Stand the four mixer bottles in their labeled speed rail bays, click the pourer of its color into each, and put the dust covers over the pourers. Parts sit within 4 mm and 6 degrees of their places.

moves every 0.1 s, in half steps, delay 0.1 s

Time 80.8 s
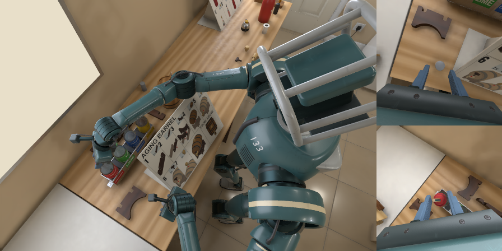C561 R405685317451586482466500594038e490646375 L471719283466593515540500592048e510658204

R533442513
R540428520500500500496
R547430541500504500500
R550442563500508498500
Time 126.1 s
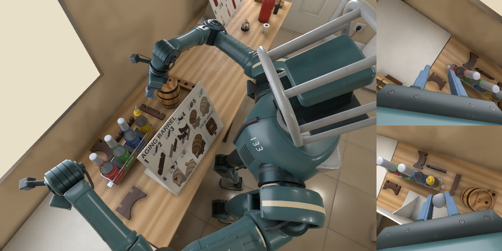C561 R451663380458591499497500600028e518642439 L404661282458591504512500599045e482634236

R459484460
R478496481
R495504495
R500508500
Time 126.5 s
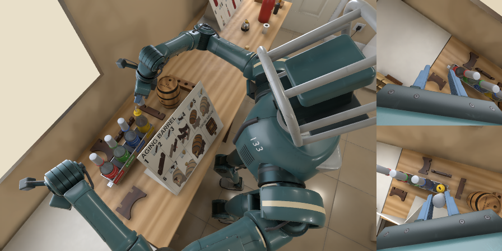C561 R443661373457590500500500600028e509639429 L404661282458591504512500599045e482634236

R500506500
hold
hold
hold
R484504500
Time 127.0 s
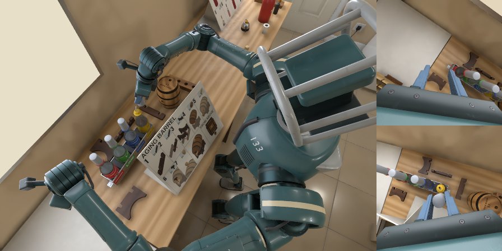C561 R444662373457590500500500600028e509640429 L404661282458591505512500599045e482634236

R466506499
R460510501498500502500
R466512501
R480516499
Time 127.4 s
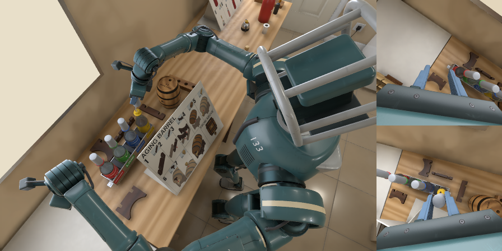C561 R438663373457590499500500600028e507640427 L404661282458591505512500599045e482634236

R492522499
R500532500
R502540502
R502542500
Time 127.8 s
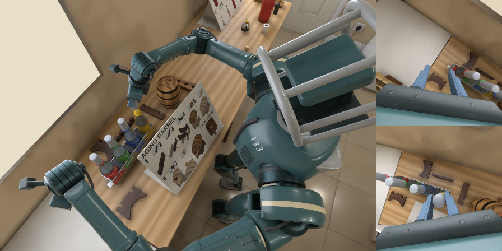C561 R435668373456590499500501600028e507643427 L404661282458591505512500599045e482634236

R500538500
R500530500
R500524500
R500520500
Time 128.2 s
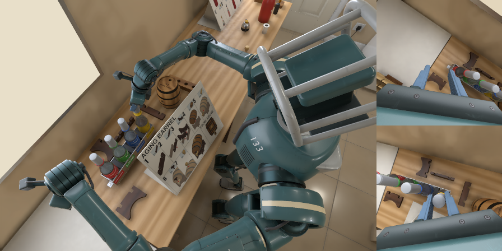C561 R435676373456590499500501600028e508646428 L404661282458591505512500599045e482634236

R500518500
R500512500
hold
hold
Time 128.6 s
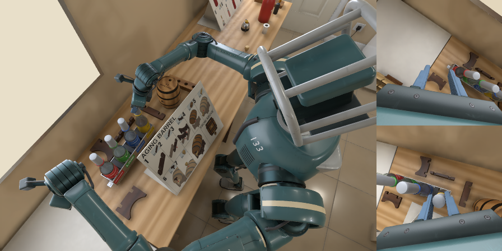C561 R435679373456590499500501600028e508648428 L405661282458591505512500599045e482634236

R500506500500500498517
hold
hold
hold
